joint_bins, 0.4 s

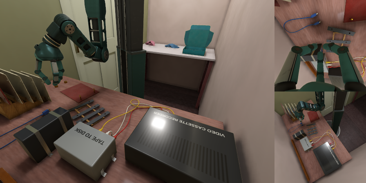R joints -41 -3 139 -32 -97 -136, 358 164 189, 17 15 -97, -96 27 -12, 20, tips 0 -18 153, 16 9 152, -16 9 152. Torso joints 749. Base. Camera 300 774 438, -45 -73 -52, -85 52 1

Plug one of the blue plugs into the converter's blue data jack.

128 128 128 128 128 128 35 128 128 128 128 128 128 128 128 128 128 140 128 127
